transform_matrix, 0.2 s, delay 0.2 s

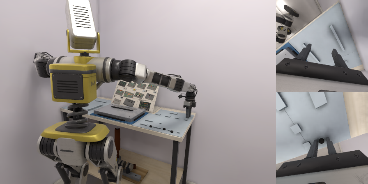R 443 -603 16, 0 0 -100, 87 -50 0, 28. L 509 271 132, -1 -1 -100, 91 40 -1, 70. Base. Camera -740 -379 427, 97 13 -20, 14 -99 3
right matrix: 0.502 0.865 0.000 0.443 0.865 -0.502 0.002 -0.603 0.002 -0.001 -1.000 0.016; gripper: 0.028
left matrix: -0.405 0.914 -0.009 0.509 0.914 0.405 -0.006 0.271 -0.002 -0.010 -1.000 0.132; gripper: 0.070
base: 0.000 0.000 0.000

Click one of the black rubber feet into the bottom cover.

right matrix: 0.500 0.866 0.001 0.443 0.866 -0.500 0.001 -0.603 0.001 0.000 -1.000 0.015; gripper: 0.009
